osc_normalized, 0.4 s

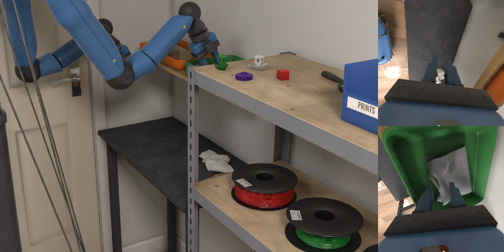R 640 -169 401, 44 0 -90, 90 0 44, 40. L 477 213 302, 42 0 -91, 91 1 42, 23. Base. Camera -367 -1725 899, 47 81 -36, 86 -50 0

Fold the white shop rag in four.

[-0.014, 0.000, 0.145, 0.003, -0.048, 0.000, 0.15, 0.000, 0.000, 0.000, 0.000, 0.000, 0.000, 0.52, 0.000, 0.000, 0.000]
